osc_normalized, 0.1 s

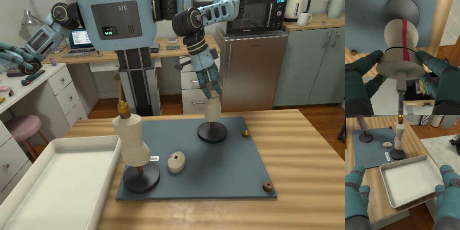R 496 -255 1158, 40 75 -52, 91 -39 13, 112, tips 19 -66 131, 19 66 131, -19 66 131, -19 -66 131. L 462 359 1014, 6 35 -93, -98 19 1, 48, tips 19 27 131, 19 -37 131, -19 -31 131, -19 35 131. Base. Camera 1058 239 1322, -82 -4 -56, 1 100 -9

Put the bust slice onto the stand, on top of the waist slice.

[0.000, 0.000, 0.000, 0.000, 0.000, 0.000, -1.00, 0.000, 0.000, 0.000, 0.000, 0.000, 0.000, 0.000, 0.000, 0.000, 0.000, 0.000, 0.000, -0.001, 0.000, -0.003, 0.000, 0.000, 0.000, 0.38, 0.000, 0.025, 0.000, 0.000, -0.038, 0.000, 0.000, -0.038, 0.000, 0.000, 0.038, 0.000, 0.000, 0.000, 0.000]
